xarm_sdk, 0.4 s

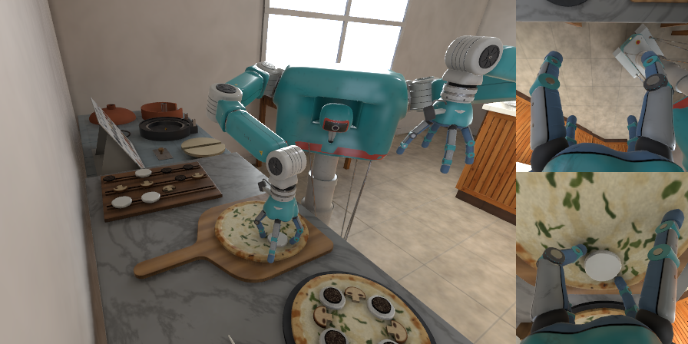R 537 -109 893, 0 0 -100, 0 100 0, 62, tips 0 -37 124, 92 0 112, 0 38 123, -92 0 112. L 435 217 1137, 0 0 -100, 0 -100 0, 126, tips 0 73 123, 73 0 123, 0 -73 123, -73 0 123. Base. Camera 1115 -53 1375, -87 -18 -46, -23 97 6
right.set_servo_cartesian([536.9, -109.2, 893.4, 179.9, -0.2, 180.0])
right.set_gripper_position(416)
right.move_thumb(0.0, -37.2, 123.6)
right.move_index(92.0, 0.0, 112.2)
right.move_middle(0.0, 38.0, 123.3)
right.move_ring(-92.0, 0.0, 112.2)
left.set_servo_cartesian([435.2, 216.5, 1137.2, 180.0, 0.1, 0.0])
left.set_gripper_position(850)
left.move_thumb(0.0, 72.7, 123.1)
left.move_index(72.8, 0.0, 123.1)
left.move_middle(0.0, -72.8, 123.1)
left.move_ring(-72.8, 0.0, 123.1)
base.move(0.0, 0.0, 0.0)

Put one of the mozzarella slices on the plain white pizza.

right.set_servo_cartesian([537.0, -109.9, 897.4, 179.9, -0.2, 180.0])
right.set_gripper_position(428)
right.move_thumb(0.0, -38.1, 123.6)
right.move_index(96.7, 0.0, 108.1)
right.move_middle(0.0, 39.2, 123.4)
right.move_ring(-95.3, 0.0, 109.1)
left.set_servo_cartesian([435.3, 216.5, 1137.2, 180.0, 0.1, 0.0])
base.move(0.3, 0.0, 0.0)
